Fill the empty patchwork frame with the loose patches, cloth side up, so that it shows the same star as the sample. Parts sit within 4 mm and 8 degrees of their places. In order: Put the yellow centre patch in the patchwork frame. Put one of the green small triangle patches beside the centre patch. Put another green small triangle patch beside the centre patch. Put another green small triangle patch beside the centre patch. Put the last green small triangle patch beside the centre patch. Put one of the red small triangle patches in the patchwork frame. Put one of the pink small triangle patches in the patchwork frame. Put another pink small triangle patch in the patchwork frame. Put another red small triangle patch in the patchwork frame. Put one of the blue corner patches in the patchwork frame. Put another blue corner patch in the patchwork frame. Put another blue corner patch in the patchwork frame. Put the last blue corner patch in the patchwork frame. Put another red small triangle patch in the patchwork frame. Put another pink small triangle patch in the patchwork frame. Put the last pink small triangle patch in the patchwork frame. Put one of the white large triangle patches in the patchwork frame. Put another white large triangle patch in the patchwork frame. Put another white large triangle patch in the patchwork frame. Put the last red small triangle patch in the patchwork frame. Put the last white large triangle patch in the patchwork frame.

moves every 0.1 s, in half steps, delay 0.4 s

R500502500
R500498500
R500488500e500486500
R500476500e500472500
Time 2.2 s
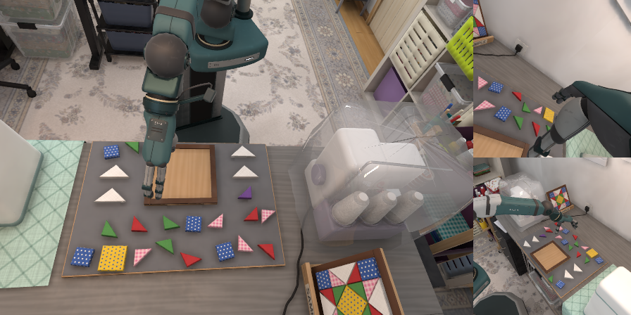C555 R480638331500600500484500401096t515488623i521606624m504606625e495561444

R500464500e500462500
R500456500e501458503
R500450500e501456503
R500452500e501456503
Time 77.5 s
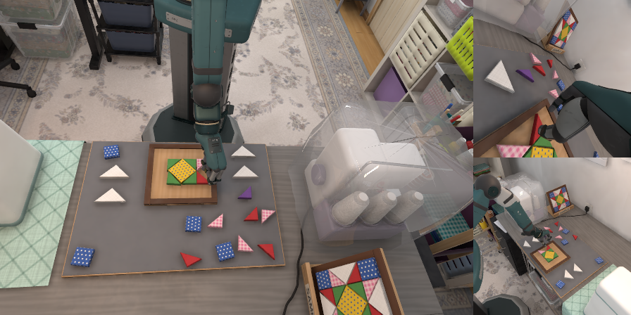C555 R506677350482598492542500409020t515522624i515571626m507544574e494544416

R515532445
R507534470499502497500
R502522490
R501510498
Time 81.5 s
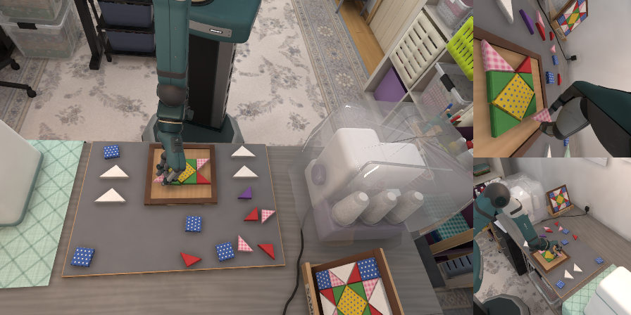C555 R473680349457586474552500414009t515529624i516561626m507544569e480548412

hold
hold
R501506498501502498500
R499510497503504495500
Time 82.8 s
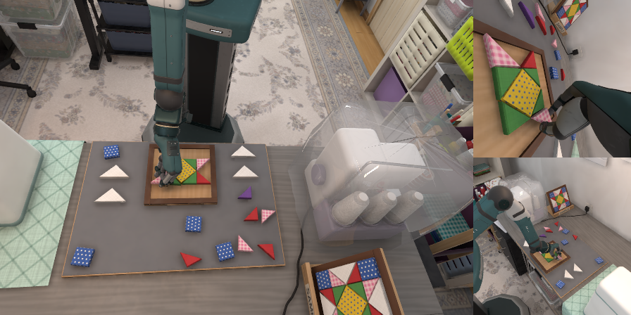C555 R472684350459589478547500412009t515529624i516561626m507544569e478551410

Rt501502500i500498500
Rt500499500i500499500
Rt500498500i500502500
Rt500496500i500504500
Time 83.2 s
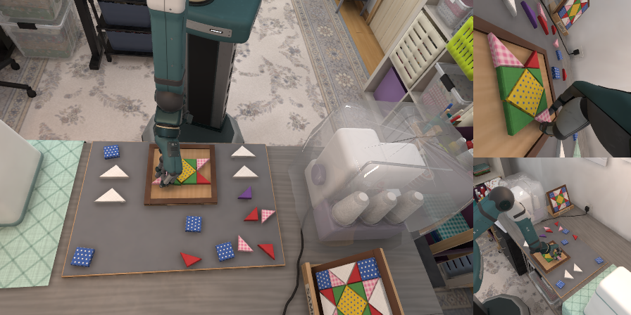C555 R472685350459589478547500412009t515529624i516561626m507544569e478553409

Rt500496500i500505500
Rt500498500i500506500m500500501
Rt500501500m500500502
Ri499502499
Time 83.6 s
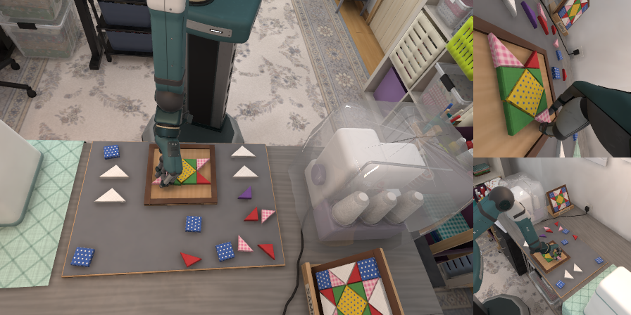C555 R472685350459589478547500412011t515527625i516562626m507544569e478553409

Rm500500502
Rm499500502
Rm499500502
Rm500500502
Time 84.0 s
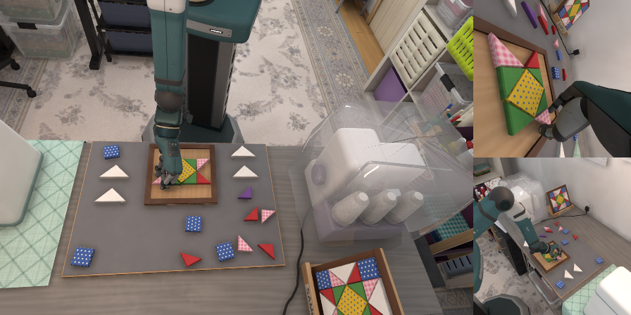C555 R472685350459589478547500412017t515524624i516568626m507544570e478553409

hold
R500492500t500497500i500503500m500500501
R500476500
R506466496501502498500
R515468492503504493500
R533478478507508486500
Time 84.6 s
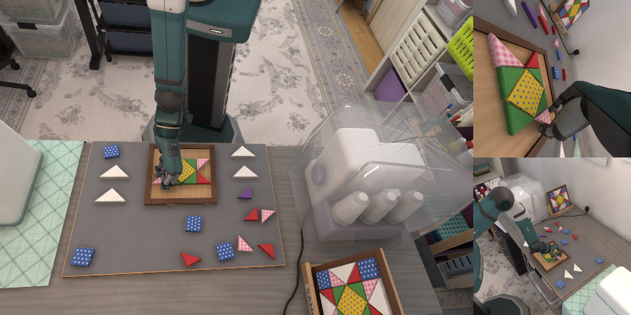C555 R472685350459589478547500412016t515525625i515569625m507544573e478553409

R555488464511514476500
R574494451514520471500
R588498444514524467500
R594500441512528466500
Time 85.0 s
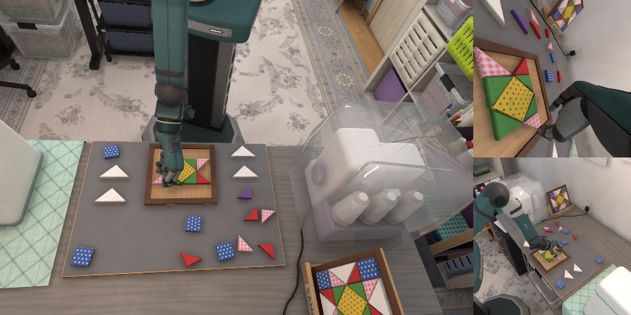C555 R475679349462590480545500411020t515522625i515571625m506544574e479547413

R599500440509528467500
R601502441507530466500
R598502442505530467500
R598502442503532466500
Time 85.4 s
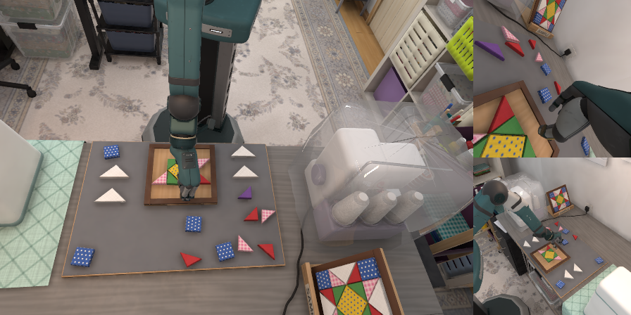C555 R491677339481598494531500405020t515522625i515571625m506544574e485548412

R598502442499532464500
R599502445497534463500
R597502444495534460500
R590510450493532459500
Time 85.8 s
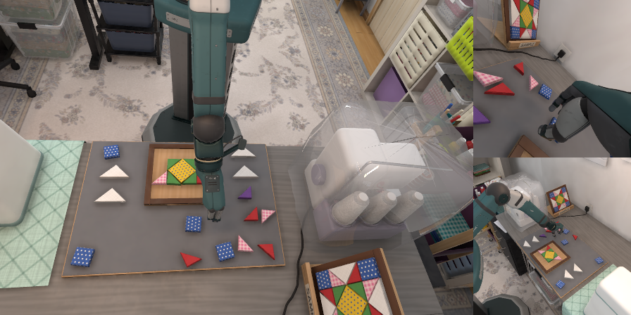C555 R513677326505600501509501400020t515522625i515571625m506544574e494555408

R578522457492528461500
R557530467490522469500
R534536480492514479500
R515530492494506488500
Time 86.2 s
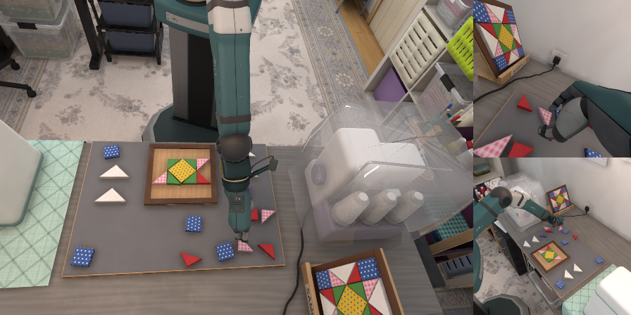C555 R535677314533594495484500401020t515522625i515571625m506544574e502565405

R505516498
hold
R497502501500500500500
hold
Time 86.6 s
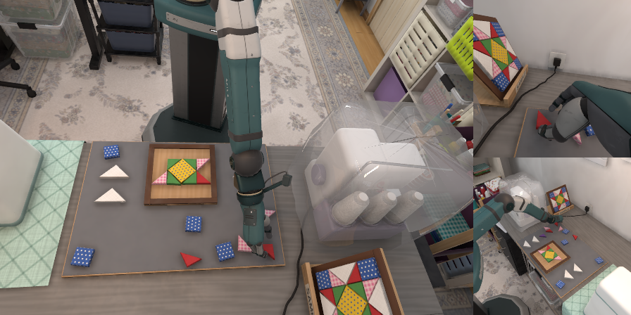C555 R546683307549586485470501404020t515522625i515571625m506544574e507577403

hold
R500516500t500506500i500496500
R503530499499502497500
R501526498t500506500i500496500
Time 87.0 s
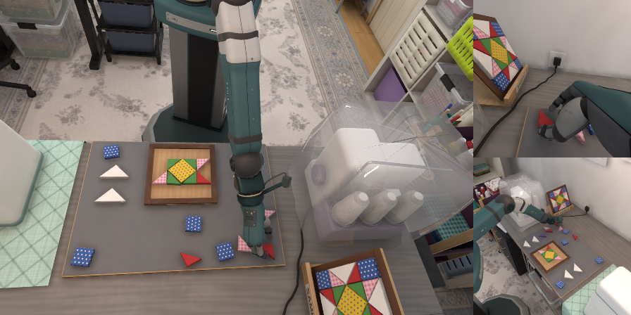C555 R546684307550585485470500405020t515522625i515571625m506544574e507579403

R500512500t500505500i500496500
Rt500504500i500496500
Rt500504500i500495500
Rt500501500i500499500
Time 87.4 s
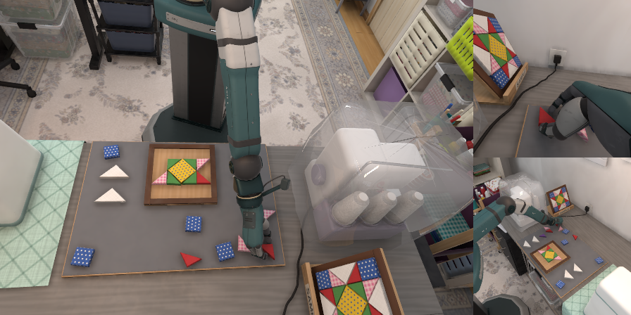C555 R547688307551585484469500405014t515527625i515568625m506544574e508581402

R500502500501498503500t500504499i500497499m500500499
R501502498504486515500m500500497
R504500497507474528500t500505499i501495499
R504500495507468532500m500500497
R506500496504466533500m500500497
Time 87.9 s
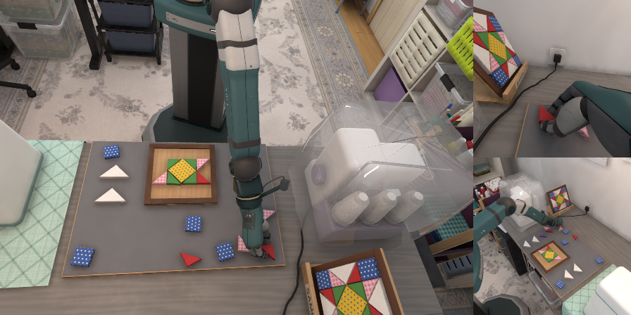C555 R547688307551585484469500405009t515531625i515565626m506544574e508582402

R505500498503464532500
R505502498501464531500
R505502498498464528500
R504502500497466525500
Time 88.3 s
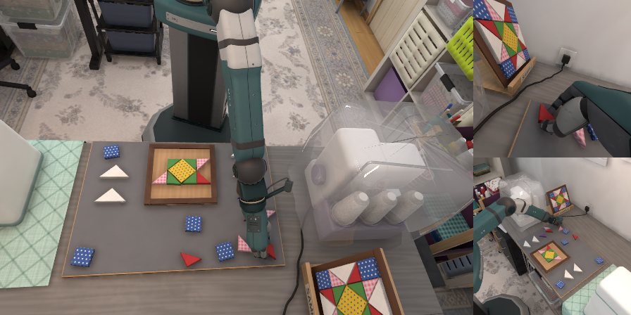C555 R547688307537593494484500401008t516532625i516565625m506544571e508583402

R504502502497478516500
R502500501
R502486501
R500470500
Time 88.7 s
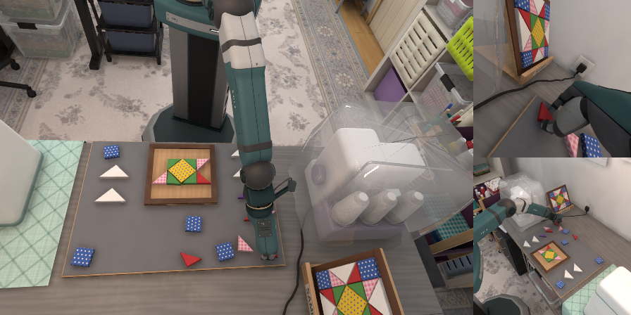C555 R547688307516599502512500401008t516532625i516564625m506544569e509586402

R494458504
R483460512
R460466530502504501500
R434478551502508501500
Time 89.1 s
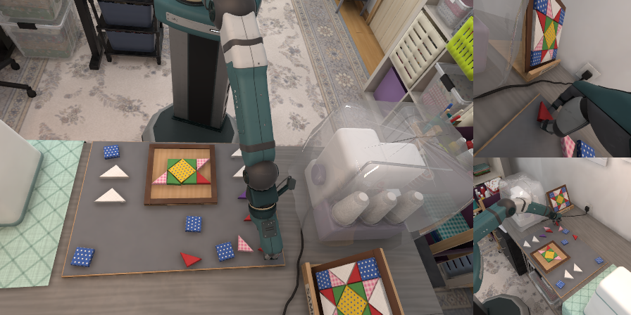C555 R547687307508600502521500402007t516532625i516564625m506544569e510585402

R413488567500510500500
R399498578500512500500
R393502582502514501500
R393502582502514501500
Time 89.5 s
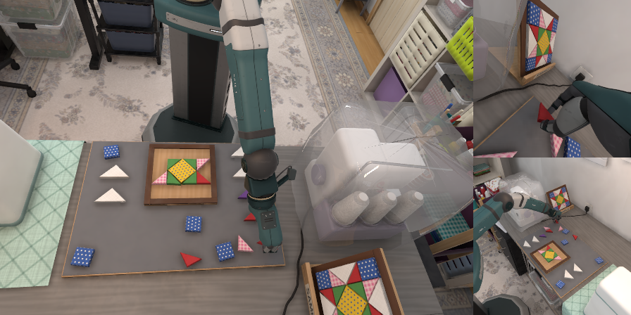C555 R545679309508600501521499402007t515532625i516564625m506544568e508574404

R391502581502514501500
R391504581502516501500
R391504581502518501500
R388504582502520501500
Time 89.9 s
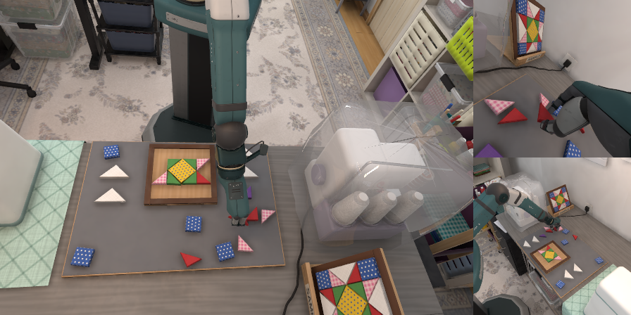C555 R526677324508600500513499401007t515532625i516564625m506544568e499557408

R388504582502520501500
R389504580502522501500
R399508574502522501500
R410512564502520501500
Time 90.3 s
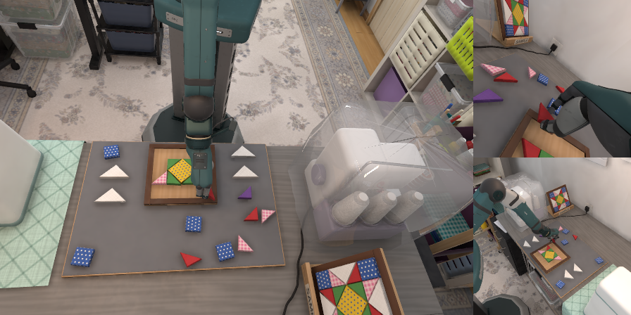C555 R501677343508600499499499400007t515532625i516564625m506544568e489547413

R434522546502514501500
R458526529502508501500
R476520513502504501500
hold
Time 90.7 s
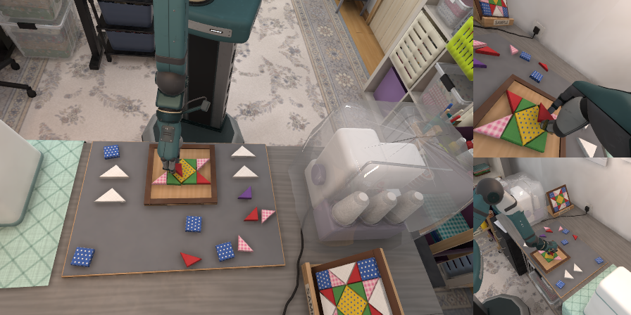C555 R479677360507600498483499401007t515532625i516564625m506544568e478542417

hold
hold
hold
hold
